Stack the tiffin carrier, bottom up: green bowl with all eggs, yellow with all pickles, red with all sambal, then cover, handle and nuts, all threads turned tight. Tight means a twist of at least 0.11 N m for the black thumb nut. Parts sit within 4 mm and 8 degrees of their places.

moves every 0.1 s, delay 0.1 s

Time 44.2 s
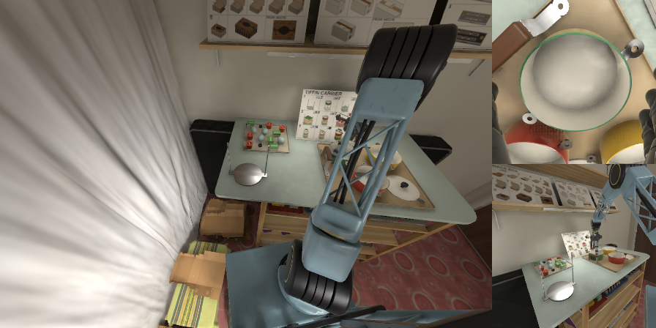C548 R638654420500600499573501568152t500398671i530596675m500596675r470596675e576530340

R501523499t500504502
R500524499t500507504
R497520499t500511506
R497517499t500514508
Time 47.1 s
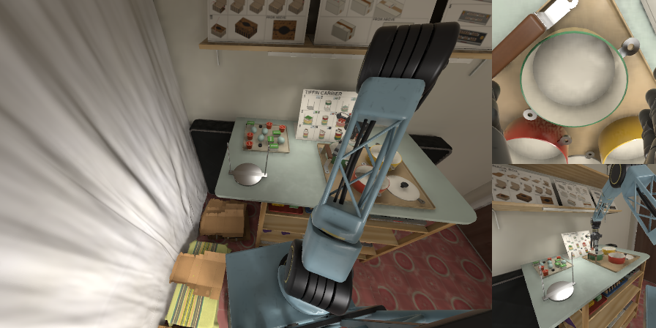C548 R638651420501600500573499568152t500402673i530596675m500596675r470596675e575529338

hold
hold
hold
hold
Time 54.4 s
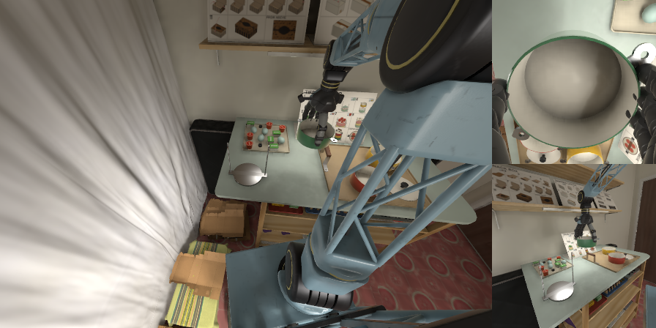C548 R573610401501600502502498600146t500413677i530575679m500582678r470580678e551507291

R446486491499485500500t500516503i500497500m500490502r500487502
R446486490500484500500t500516504r500486503
R447486489500484501500t500515504
R448487488499483501500t500513504r500487503
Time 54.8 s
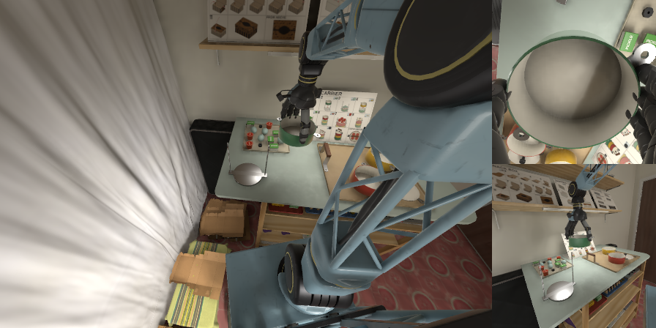C548 R553605398501600502482498598145t500414677i530574679m500582678r470580678e549506285

R447488488499482501500t500512503i500499500m500491502r500488502
R446490487499482500500t500511503m500492502
R447493486500482500500i500500501r500489502
R448497487500482501500t500510503m500493502
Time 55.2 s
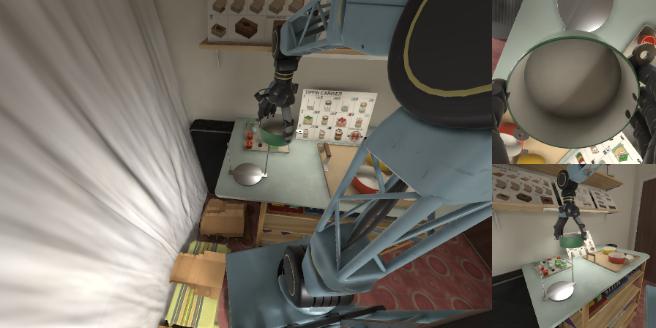C548 R531600392501600501458499591145t500414676i530574679m500582678r470580678e547506280

R449505486499482501500r500490502
R452514486499482501500
R462525489500486500500t500511504i500499500r500489503
R475531492500490501500
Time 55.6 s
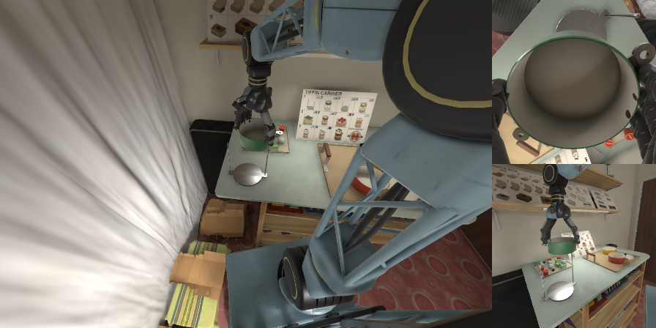C548 R511604386500600501436499577145t500414676i530575679m500582678r470580678e545506279

R488528496500495501500t500512504m500492502
R496519499t500513504m500491502r500488502
R500508500t500515504i500498500r500487502
Rm500490502r500486502
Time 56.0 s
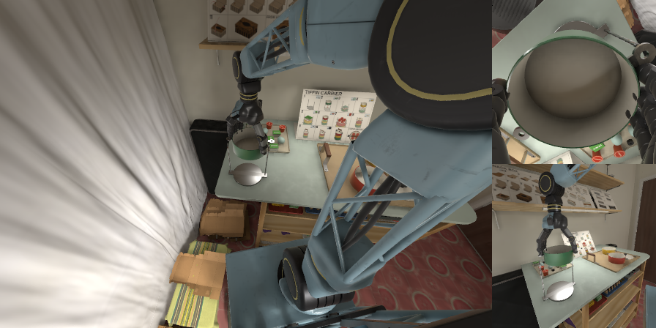C548 R506614385500600501431499572145t500414677i530575679m500582678r470580678e544506282

hold
hold
R498503501t500513503i500499500m500491502r500487502
R495508503
R494511504
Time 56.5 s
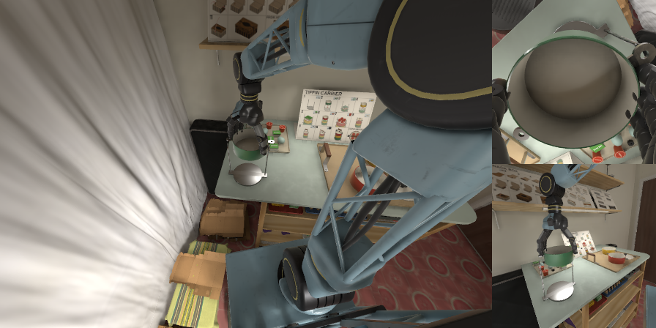C548 R505615385500600501431499573145t500414677i530574679m500582678r470580678e544506284

R495511503t500512503i500499500m500492502r500488502
R498510501t500511503i500501500m500493502
R500509500t500510503r500489503
R500507500t500509503m500494502r500490503
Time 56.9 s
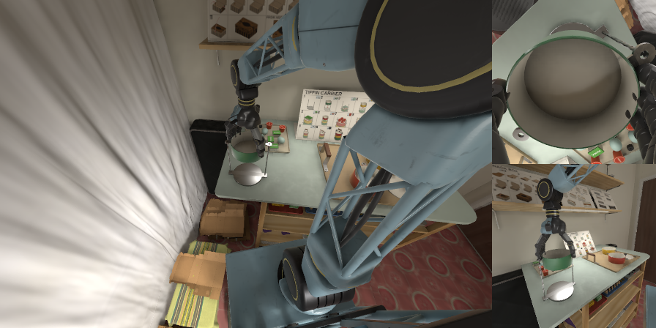C548 R504620386500600501431499573145t500414676i530574679m500582678r470580678e543506286

R500505500t500508503i500501500
R500503500r500490502
Rt500510503m500493502r500489502
Rt500513504i500498500m500492502r500488502
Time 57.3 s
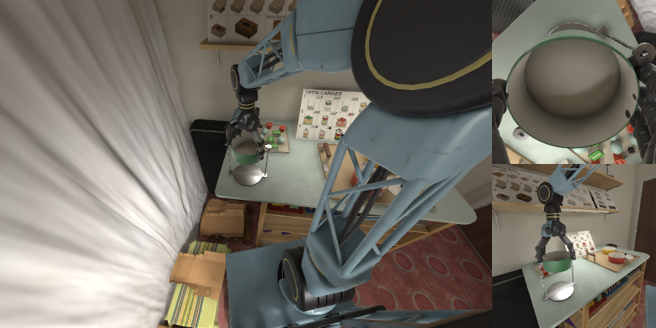C548 R504622386500600501431499573146t500413676i530576679m500582679r470580678e543507287

Rt500514504
hold
R500501500500501500500
R500503500
R500505500
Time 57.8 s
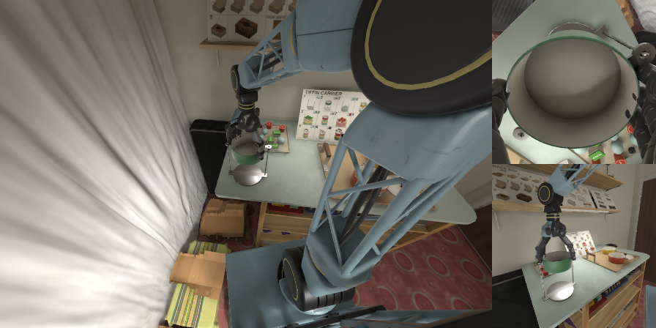C548 R504623386500600501432499573145t500414676i530575679m500582679r470580678e543507287

R500506500
R500506500
R500505500t500512503i500499500
hold
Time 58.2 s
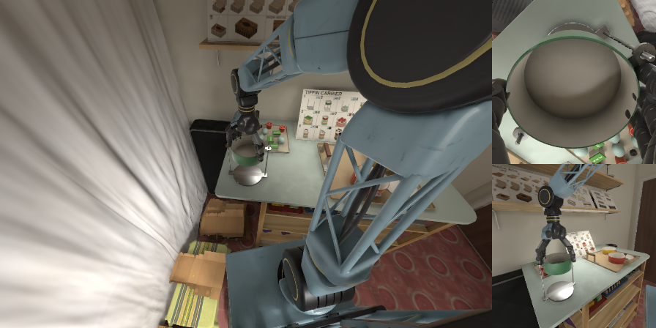C548 R504625386500600501432499573145t500414676i530575679m500582679r470580678e543507288

hold
hold
R500506500t500511503r500489502
R500514500i500500501m500493501
R500525500t500510503
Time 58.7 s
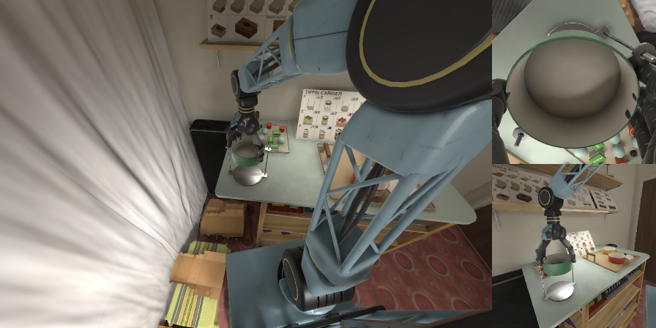C548 R504627387500600501432499573145t500414676i530575679m500582679r470580678e542507289

R501533499
R501537500
R500538500
R500538500
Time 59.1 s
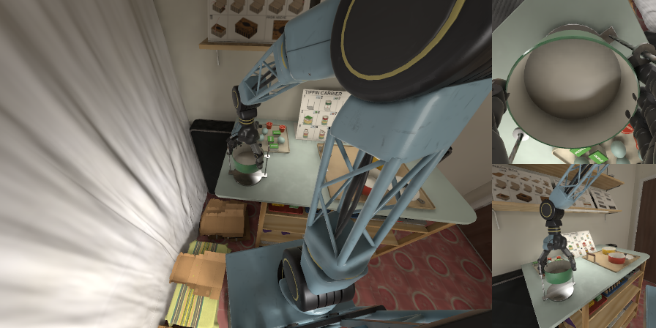C548 R504641387500600501432499573145t500414676i530575679m500582678r470580678e541509298

R500537499
R500531499
R500524499
R500516500
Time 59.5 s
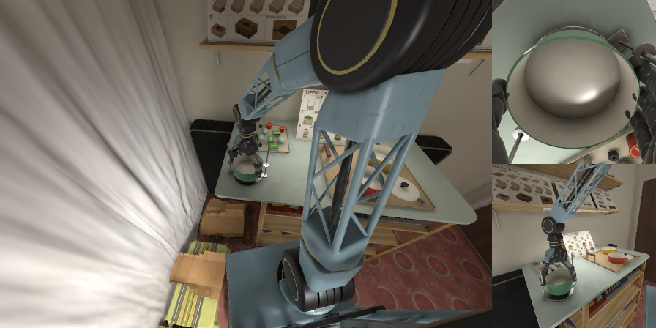C548 R504655386500600501432499573145t500414676i530575679m500582678r470580678e539511305

R501510500
hold
R500501499
hold
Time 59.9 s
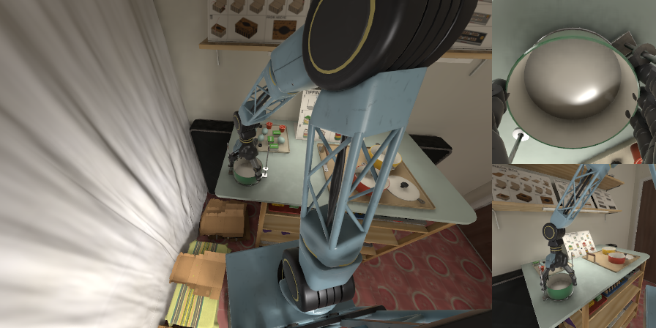C548 R504660386500600501432499573145t500414676i530576679m500582678r470580678e538512308

R500500500
Rt500508503m500495502r500491502
Rt500503501m500498501r500497501
Rt500499500i500501500m500501500r500501500
hold
Ri500502500m500501500r500501500
Rt500499500i500502500m500501500r500501500
Rt500498500i500504500m500503500r500503500
Rt500498501i500510500m500506500r500506501
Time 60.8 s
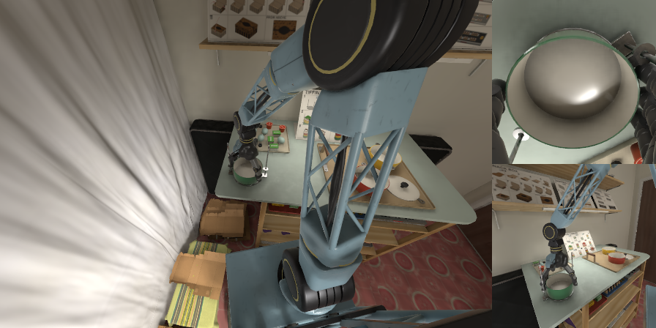C548 R504660386500600501432499573150t500411676i530578679m500584678r470582678e538512308

Rt500494499i500513498m500509499r500508499
Rt500494498i500511498r500508499
Rt500496499i500506498m500503499
Rt500499499r500503499
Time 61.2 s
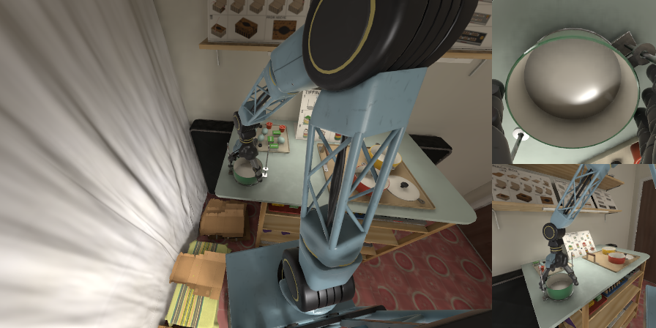C548 R504660386500600501432499573152t500404674i530592677m500593677r470593677e538512308

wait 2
R500499500
R500494500
R500487501
R500479505
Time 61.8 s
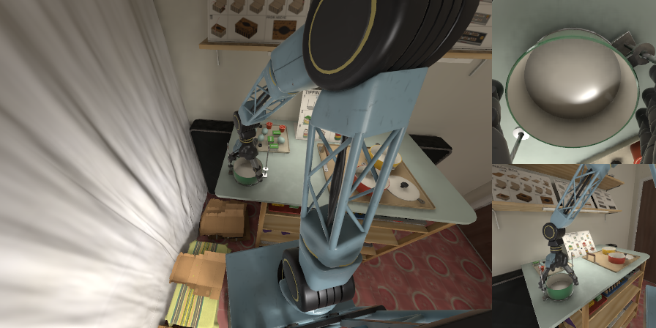C548 R504658386500600501432499573152t500405674i530593677m500593677r470593677e539511307

R500473511
R499467522
R499463528499500500500
R499457524
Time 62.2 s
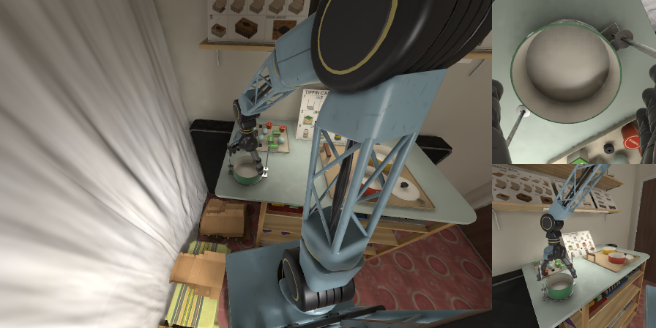C548 R504648391500600502432499573152t500405674i530593677m500593677r470593677e540510304

R500456511
R500469487
R500489470
R500504470
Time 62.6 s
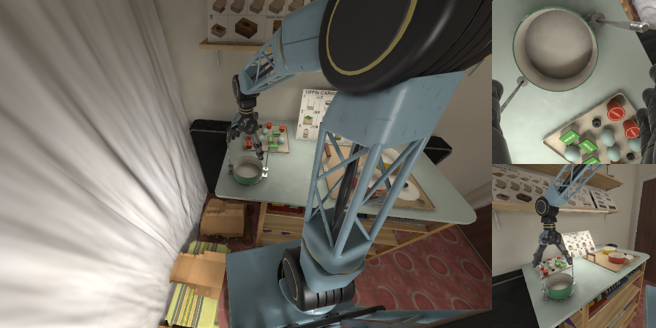C548 R503632395500600501432499573152t500405674i530593677m500593677r470593677e541509299

R501508480
R501506491
R500502497499500500500
hold
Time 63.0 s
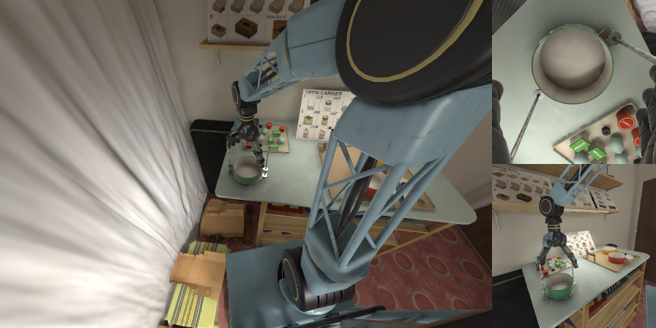C548 R504634386500600501432499573152t500405674i530593677m500593677r470593677e542508293

hold
Ri500501499r500501500
Ri500506497r500505498
Rt500501501i500516492m500499501r500515493
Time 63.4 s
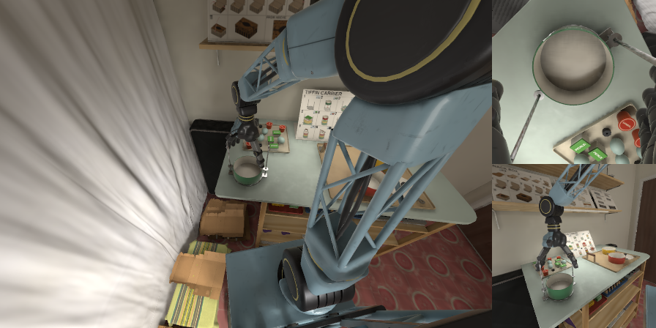C548 R504634386500600500432500573152t500405674i530593677m500593677r470594676e542508293

Rt500502501i500525485m500498501r500521488
Rt500503502
Ri500516489m500498501r500516489
Rt500501501i500510492r500512490
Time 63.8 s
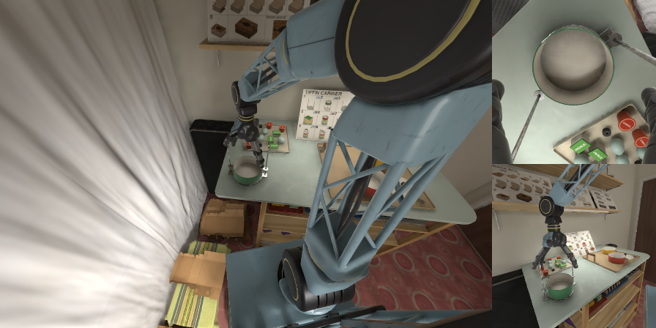C548 R504634386500600500432500573152t500406675i530617663m500592677r470614665e542508293

Ri500506495
hold
R500499500t500502500m500498500
R500494500t500505500m500494500
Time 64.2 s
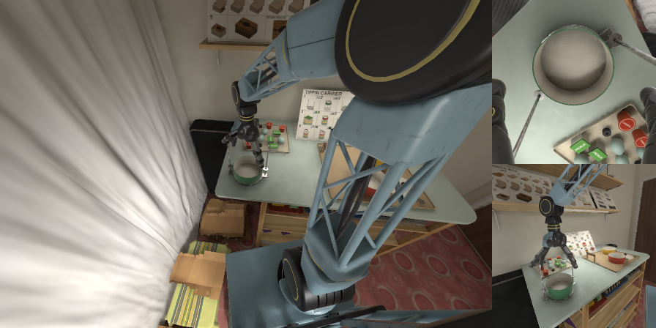C548 R504634386500600500432500573152t500407676i530624657m500591678r470624657e542508293

R501486500t500508500m500492500
R503473503t500510500m500490500
R507463507t500510500m500490500
R514458515t500509500m500490500
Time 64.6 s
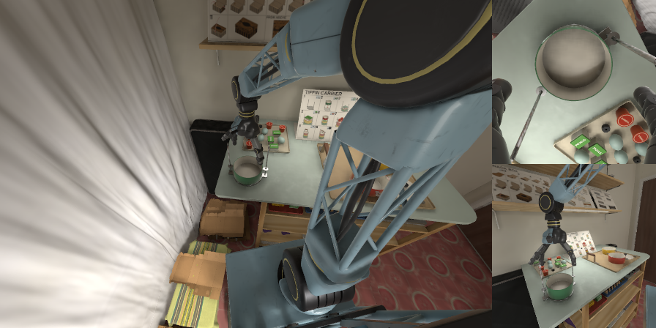C548 R504628387500600500432500573143t500415676i530625657m500582678r470624657e542507290

R521460523499500501500t500507499m500490499
R529471533498500501500t500506499m500489499
R533484539497500502500t500506499m500489500
R534501543497500503500t500507499m500489500
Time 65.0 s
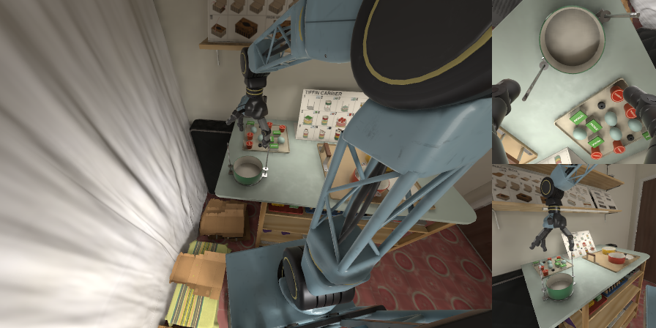C548 R514612397498600499431500573117t500426676i530625657m500566678r470624657e544508294

R532513545497500504500t500508500m500489500
R526524544496500505500t500509500m500489500e509514551
R520532542496500505500t500509500m500489500e511518554
R515538540495501506500t500509500m500488500
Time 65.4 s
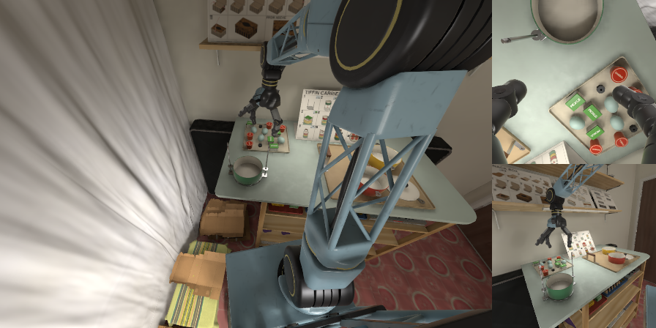C548 R524616413493600494431499573099t500433676i530625657m500555678r470624657e546511308

R510541538495501507500t500509500m500488500
R507542539495500507500t500509500m500488500
R505541539496500507500t500509500m500495500
R504536542496500507500t500509500m500495500
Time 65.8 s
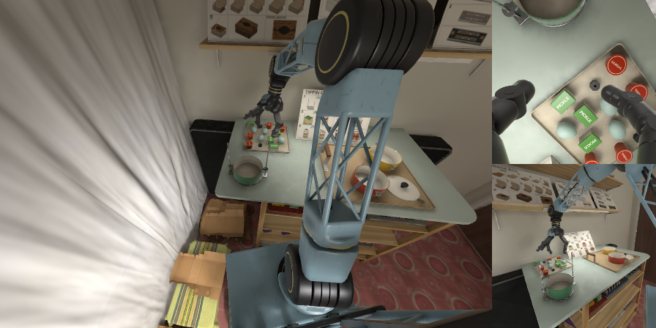C548 R529632429484598486432499573075t500443676i530625657m500541678r470624657e550522332

R503531544496500507500t500510500m500497500e507538552
R504524546496500506500t500511500e504541549
R506517548496501505500t500512500
R508510548497501505500t500503500i500499501m500493499r500499501
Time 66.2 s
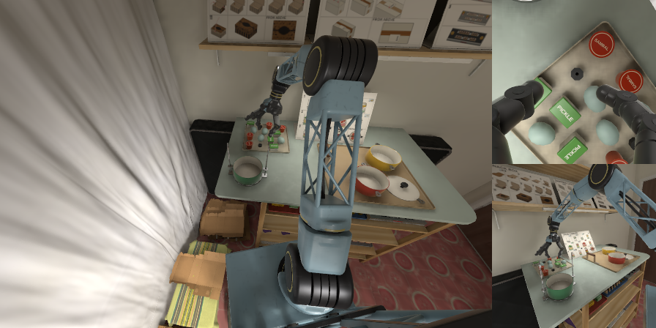C548 R530645447475595479432498573060t500453676i530625657m500536678r470624657e553538354

R509507548498500504500i500500501m500500501r500501500
R509508545499500503500t500502500m500501500
R508515541499500503500t500504500m500498500r500500501
R507520530t500510498i500496503m500486496r500495505
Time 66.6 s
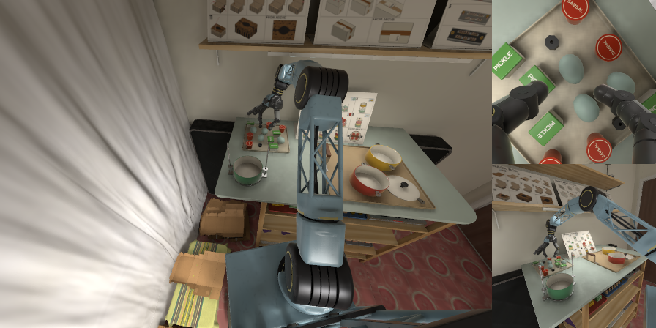C548 R533649467470592475432498573054t500458676i530625657m500535678r470626656e556558372

R504520516t500502500i500501499m500501500r500499501
R500512505t500501500i500503497
R500505501i500503497
Ri500504496
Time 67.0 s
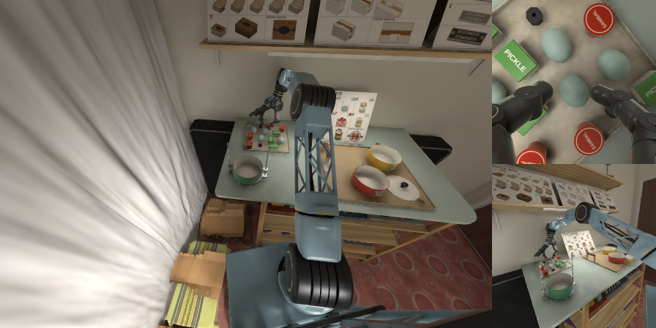C548 R535656475468591474432497573046t500463675i530621660m500532677r470624658e557571379

Ri500505496
Ri500503497
Ri500504496
Ri500501499
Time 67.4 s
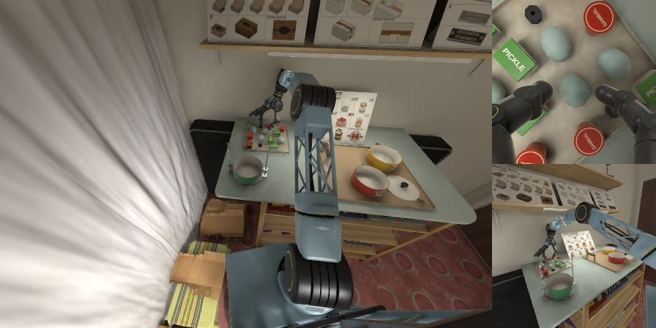C548 R535657475468591475432497573049t500463676i530623658m500535678r470624657e557571379

R500505500
R500511501
R500517501
R500518501
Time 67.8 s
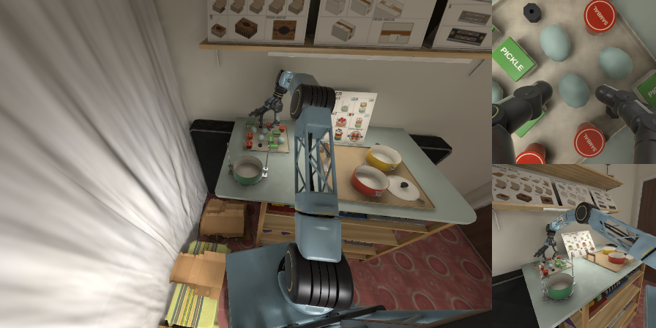C548 R535659475468591475432497573049t500463676i530625657m500535678r470624657e557572380

R500516500
R500513500
R500508500
R500503500
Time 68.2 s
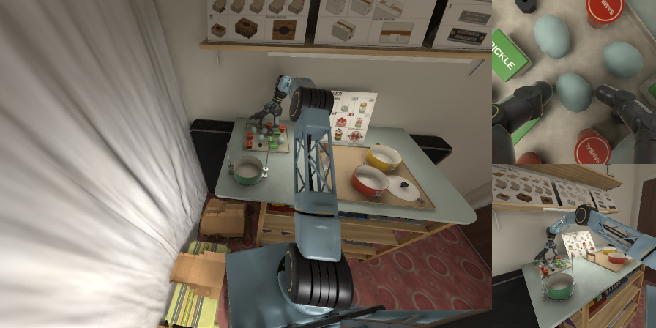C548 R535666476468591474432497573049t500463676i530625657m500535678r470624657e557575381

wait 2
Rt500503500m500497500
Rt500506500m500494500
Rt500509500m500490500
Rt500511500m500489500
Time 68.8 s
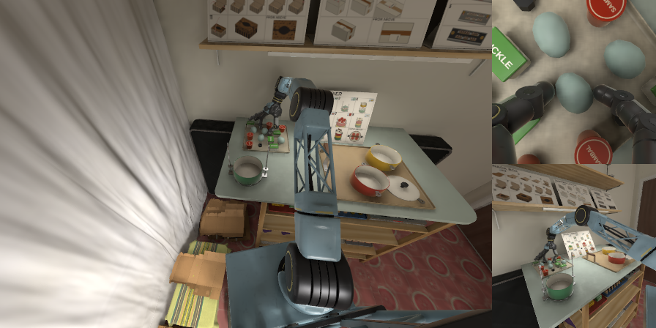C548 R535666476468591475432497573040t500467676i530625657m500530678r470624657e557575381

Rt500504500m500497500
Rt500501499i500499501m500496498r500499500
Rt500504498i500494505m500490496r500496503
Rt500506498i500493506m500487496r500493506
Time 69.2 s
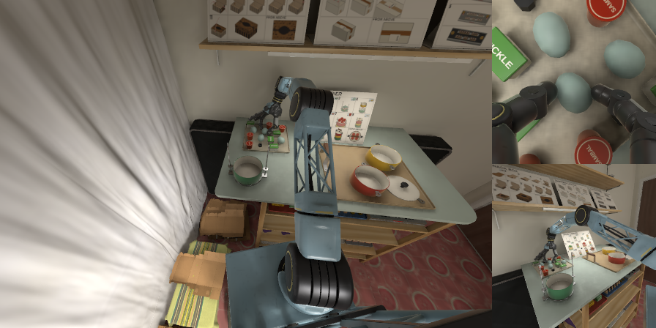C548 R535666476469591475432497573038t500468676i530623658m500529678r470622659e557574381

Rt500507498i500492506m500489497r500492506
Rt500508498i500492506m500489497r500492506
Ri500492506r500492506
Ri500492505r500492505
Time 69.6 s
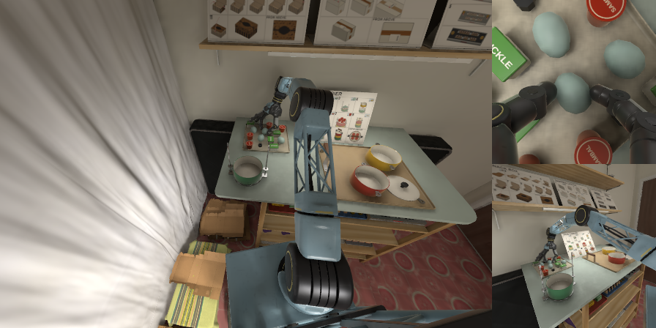C548 R535666476469591475432497573037t500468676i530614665m500528678r470614665e557575381

Ri500492505r500492505
Ri500505496r500505496
Ri500505496r500505496
hold
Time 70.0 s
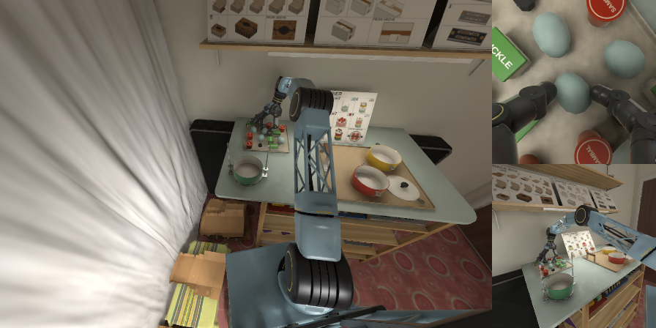C548 R535666476469591475432497573037t500468676i530610668m500528678r470610668e557575381

Ri500505496r500505496
Ri500505496r500505496
Ri500505496r500505496
Ri500504497r500504497
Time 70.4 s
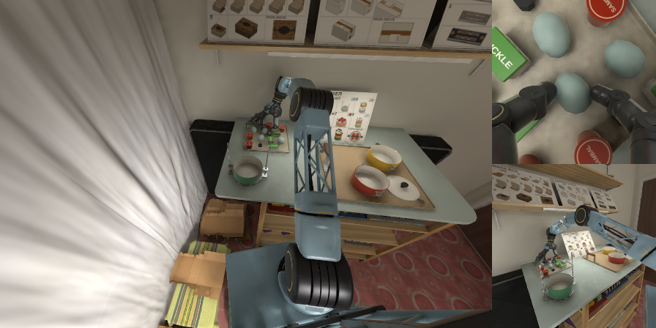C548 R535666476468591475432497573037t500468676i530617662m500528678r470617662e557575381

hold
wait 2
R500494499
R498488496
R493478488
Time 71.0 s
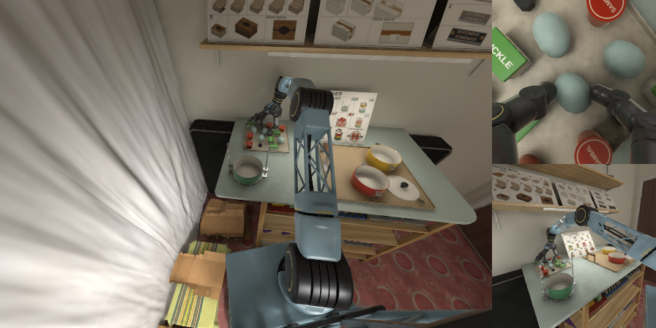C548 R535666475469591475432497573037t500468676i530619661m500528678r470619661e557574381

R488472479
R483470469
R480472461
R478476456499499501500
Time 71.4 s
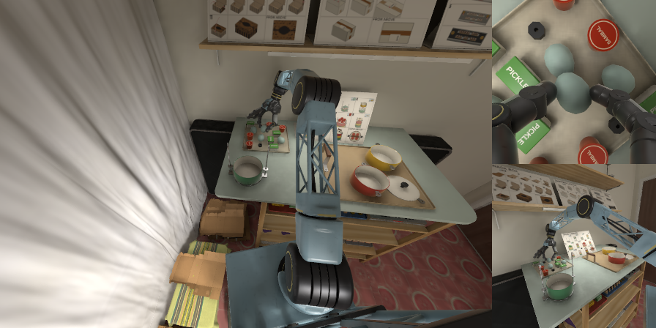C548 R531656468468592475432496573037t500468676i530619661m500528678r470619661e556561374

R478479454
R479483453
R480485452500499500500
R480487450500498500500
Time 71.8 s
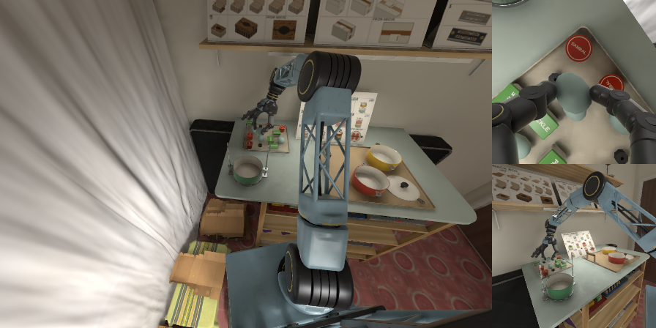C548 R522647449468591475432496573037t500468676i530619661m500528678r470619661e554543359

R481490450
R481492449499499501500
R482493449499499501500
R483495449
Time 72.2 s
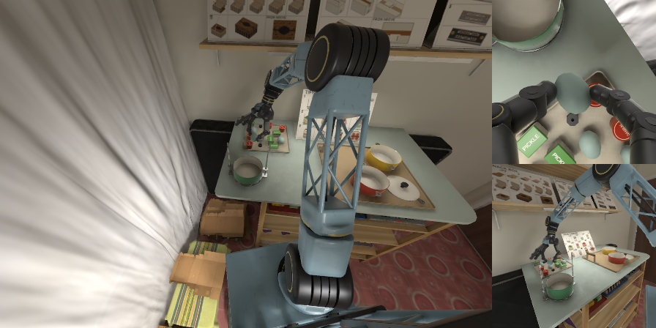C548 R514643428468591475430495572037t500468676i530619661m500528678r470619661e552529343

R483497449499499500500
R483499449499498501500
R483501449
R484506449
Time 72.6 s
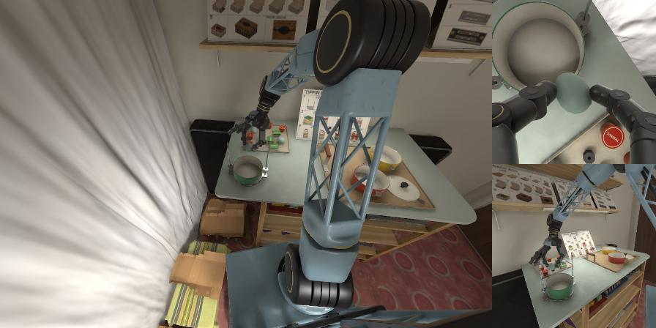C548 R507642407467591474429495571037t500468676i530619661m500528678r470619661e549520328

R485510450
R487517458
R490522468
R495521481
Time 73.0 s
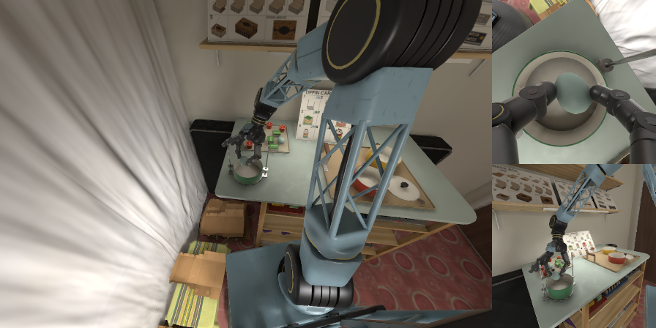C548 R500648385467591474429495570037t500468676i530619661m500528678r470619661e547514316

R498515492
R500508498
hold
hold
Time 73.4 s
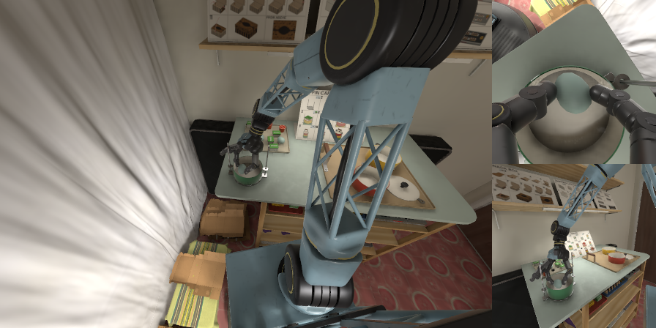C548 R499653381467591473429495570037t500468676i530619661m500528678r470619661e547514317

hold
hold
R500504501
R501509501
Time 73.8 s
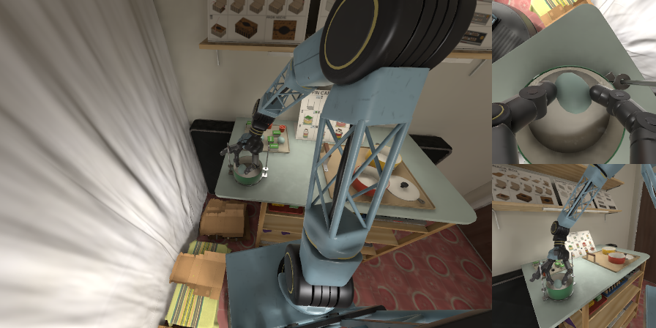C548 R499653382467591473429495570037t500468676i530619661m500528678r470619661e547514317

R501514501501501500500
R501517501501501501500
R501517500
R501515500
